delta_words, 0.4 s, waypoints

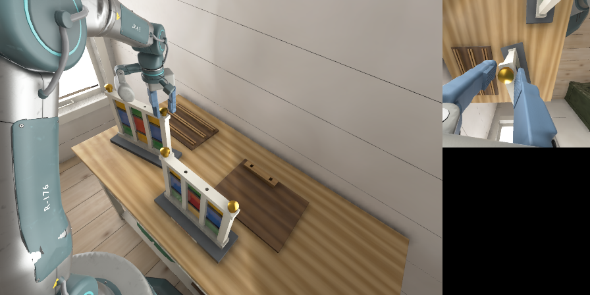R -167 482 590, 0 100 1, -85 1 -52, 38. Base. Camera 1500, 8 73 68, 99 -11 0

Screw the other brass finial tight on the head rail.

R right 15 near 8 ccw 56 tipright 1 B500500500
